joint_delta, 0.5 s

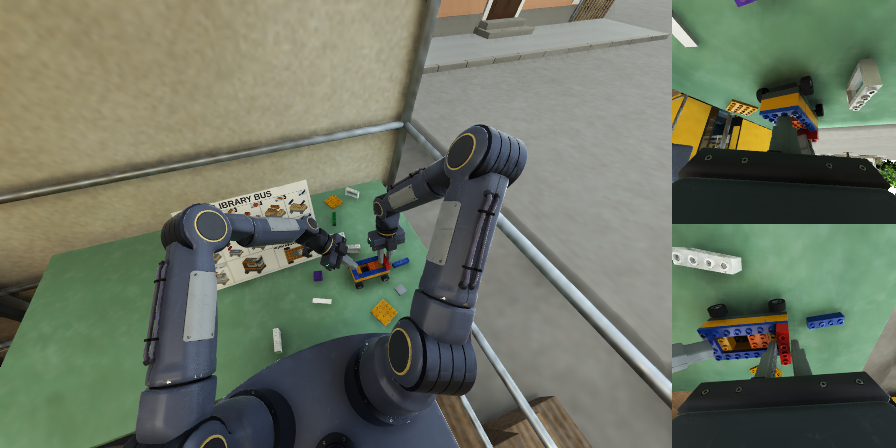R joints 21 41 2 105 -34 47 11, 380 -328 81, -24 0 -97, -4 -100 1, 20. L joints -18 79 17 76 15 41 72, 392 -215 77, -38 -60 -71, 84 -54 0, 0. Torso joints 537. Base. Camera 44 -27 804, 58 -21 -79, -34 -94 0

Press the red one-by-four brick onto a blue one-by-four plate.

R500489503501504510496500 L497492498505499503504500 B500500500
